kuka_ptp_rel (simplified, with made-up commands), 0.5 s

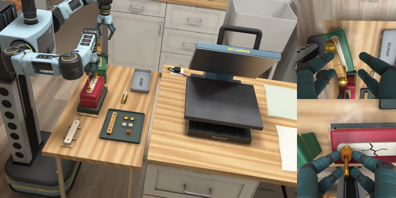R joints 98 15 -91 111 -82 89 6, 341 26 155, 0 0 -100, -1 -100 0, 19, tips 19 -18 131, 19 17 131, -19 15 130, -19 -15 130. L joints 111 74 -86 126 -70 106 55, 353 270 254, 0 0 -100, 100 0 0, 44, tips 19 30 131, 19 -30 131, -19 -30 131, -19 30 131. Torso joints 653. Base. Camera 736 -1334 1090, -4 79 -61, 99 12 9

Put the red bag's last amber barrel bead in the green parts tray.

R: PTP_REL {A1 1.58, A2 -0.17, A3 1.98, A4 -0.70, A5 2.25, A6 1.77, A7 -0.25}
R: GRIP(1.4)
R: SET_thumb({thumb_x 0.0, thumb_y 5.4, thumb_z -1.1})
R: SET_index({index_x 0.0, index_y -5.9, index_z -1.9})
R: SET_middle({middle_x 0.0, middle_y -6.4, middle_z -2.0})
R: SET_ring({ring_x 0.0, ring_y 6.0, ring_z -2.0})
L: GRIP(43.8)
